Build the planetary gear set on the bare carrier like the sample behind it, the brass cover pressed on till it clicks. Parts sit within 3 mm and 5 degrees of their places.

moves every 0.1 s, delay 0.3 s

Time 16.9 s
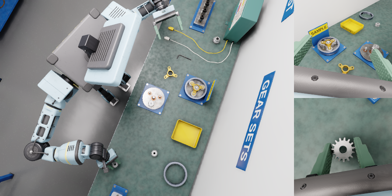C580 R451800197536581454421500439041e354757223 L529732371536532412407521470110e516783455

R536488540500493500500
R535490542500493499500
R534493544500492499500
R532495545500492500500e542497499
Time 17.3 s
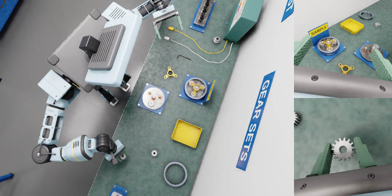C580 R464791209540581457427500431041e367755219 L529732371536532412407521470110e516783456

R530496546500493500500e542494501
R528497547500493500500
R526499548500492500500
R525499550501492500500
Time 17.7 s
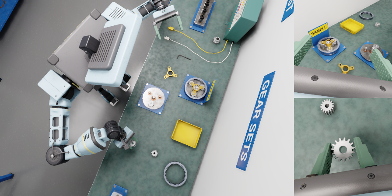C580 R480787230545581462436500423041e385755217 L529732371536532412407521470110e516783455

R523500551501492500500
R520500551500492499500e542498514
R518501552500493499500e541496516
R516501553500493500500e542497519
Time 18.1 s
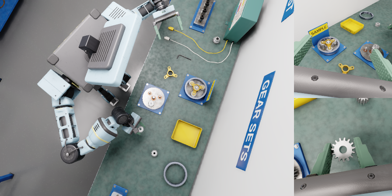C580 R491787252549581468446500416041e403754220 L529733371536532412407521470110e516783455

R515502553500492500500e541499522
R513503553500492500500e539499524
R510503554500492500500
R508506554500493500500
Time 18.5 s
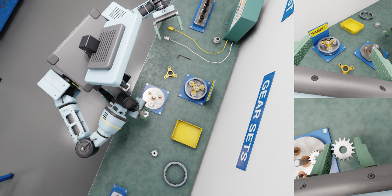C580 R499787274552581474455500411041e421753227 L529733371536532412407521470110e516783455

R507510553501493500500
R505512544500493499500
R502514528500495499500
R500511513
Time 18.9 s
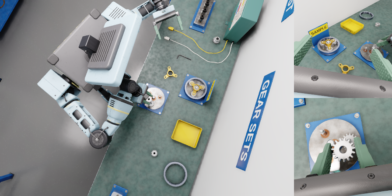C580 R503790297555581479465500406041e438753238 L529733371536532412407521470110e516783455

R500506504501499500500
R500501501
hold
hold
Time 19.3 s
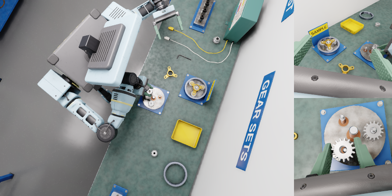C580 R504795308556581483471500404041e445757246 L529733371536532412407521470110e516783455

R500502499
R500506498
R500511499
R500513500
R500514500
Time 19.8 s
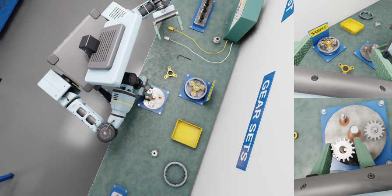C580 R504795308557581483471501404041e445757246 L529733371536532412407521470110e516783455

R499513500e500503501
R500512500
R500508500
R499505500
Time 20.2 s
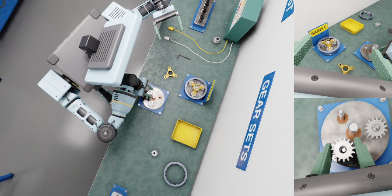C580 R504800307557581483471500404041e445760245 L529733371536532412407521470110e516783455

hold
R500501500
hold
R500501500500500501512
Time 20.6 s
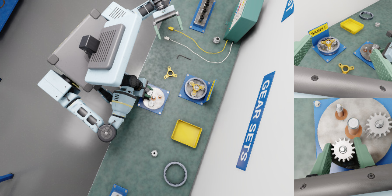C580 R504804307557581483471501404041e445762245 L529733371536532412407521470110e516783455

hold
R500501500
hold
R500499500
R500488500
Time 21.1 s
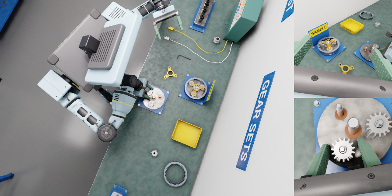C580 R504804307556581483471500404052e445761245 L529733371536532412407521470110e516783455

R501475498
R502467487500502499500
R502467473500503499500
R503476460499503499500
R504486452499504499500
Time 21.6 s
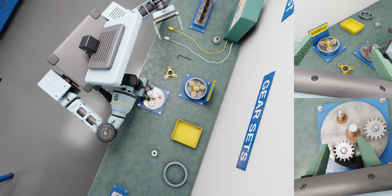C580 R504797307556581483471500404053e445759245 L529733371536532412407521470110e516783455

R504493448500504499500
R504495448500504499500e468497477
R503497447499504500500
R504498447499504499500
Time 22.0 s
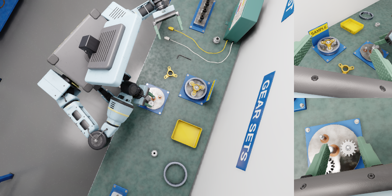C580 R506788289557580479466500406053e436754237 L529733371536532412407521470110e516783455

R504501448500504499500
R504500447500504499500
R504500447499503499500
R503502448499503499500
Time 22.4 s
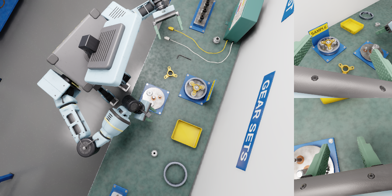C580 R507787269556579476461500408053e423754228 L529733371536532412407521470110e516783455

R503504448499504499500e480501492
R504505448500504499500e483500494
R504507448500504499500
R504510449499504499500
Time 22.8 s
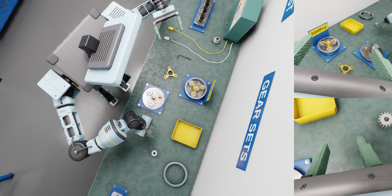C580 R509788244556578473456500410053e412755223 L529733371536532412407521470110e516783455

R503520453499504499500
R502524460499504499500
R501525474
R501521489
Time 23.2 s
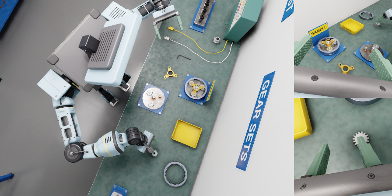C580 R510791221555577469451500413053e406756221 L529733371536532412407521470110e516783455

R500513498500501499500
hold
hold
hold
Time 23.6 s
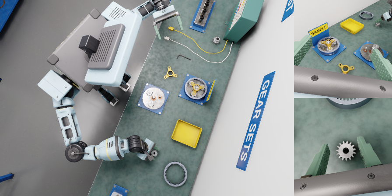C580 R511801212554577467448500415053e405761221 L529733371536532412407521470110e516783455

R500508500500500500511
R500516500
R500519500
R500514500
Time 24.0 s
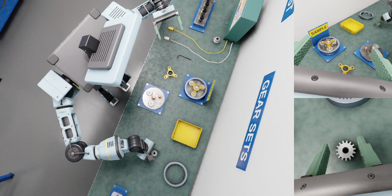C580 R511802212555577466447500415053e405762221 L529733371536532412407521470110e516783455

R500508500
hold
hold
hold
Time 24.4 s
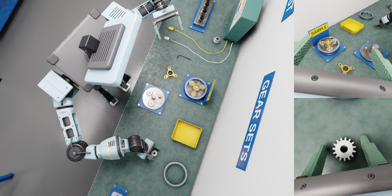C580 R511809212555577466447500415064e405765221 L529733371536532412407521470110e516783455

R500500500500500500460
R500500500500500500460
R500500500500500500460
R500500500500500500460
R500500500500500500490
R500500500500500500490
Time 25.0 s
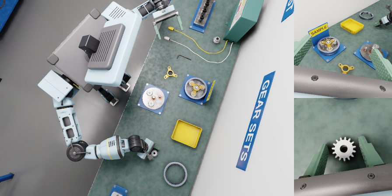C580 R511809212555577466447500415050e405766221 L529733371536532412407521470110e516783455

R500493500500499500490e501494499
R500481501e500487498
R502470509500496500500
R503465524500493500500
